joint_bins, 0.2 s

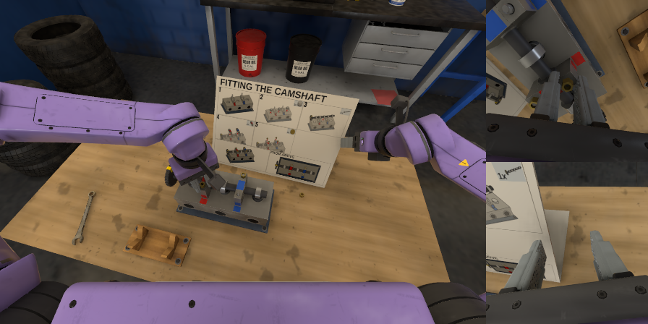R joints 143 93 42 135 41 80 25, 482 -330 176, 62 0 -79, 0 -100 0, 59. L joints 131 39 59 129 90 83 -96, 359 108 155, 0 1 -100, -52 86 0, 22. Torso joints 747. Base. Head 0 56. Camera 121 0 611, 56 0 -83, 0 -100 0

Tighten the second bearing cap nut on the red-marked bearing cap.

128 128 128 128 128 128 128 161 127 129 128 128 128 128 218 59 128 128 128 128 128 128
